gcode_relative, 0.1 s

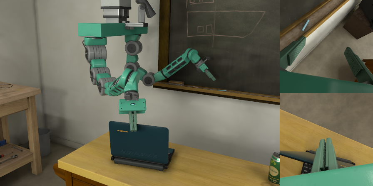R 581 -739 192, 37 -49 -79, -80 -61 0, 2. L 574 435 214, 59 35 -72, 51 -86 0, 104. Base. Camera 1112 -1634 634, -47 84 -26, 87 49 1

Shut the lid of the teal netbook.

T1 G91 G1 X-0.3 Y-0.3 Z-2.2 A0.2 B0.2 C0.0 S6.2
